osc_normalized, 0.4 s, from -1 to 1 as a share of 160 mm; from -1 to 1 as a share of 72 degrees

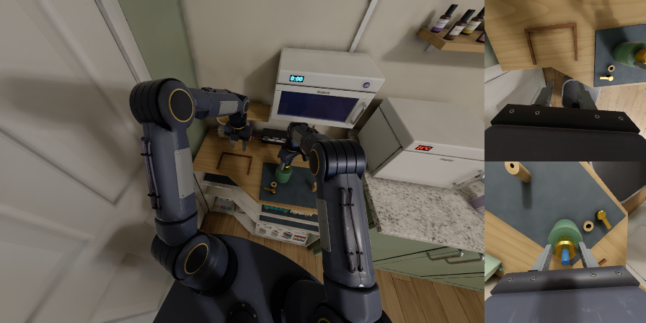R 586 6 129, 0 0 -100, -83 56 0, 52. L 522 239 233, 0 0 -100, 0 -100 0, 46. Base. Camera 44 29 787, 57 23 -79, 37 -93 0

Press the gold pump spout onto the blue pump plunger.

[-0.081, 0.015, 0.370, 0.006, 0.002, 0.150, 0.42, -0.002, 0.000, 0.001, 0.000, 0.000, 0.000, 0.16, 0.000, 0.000, 0.000]
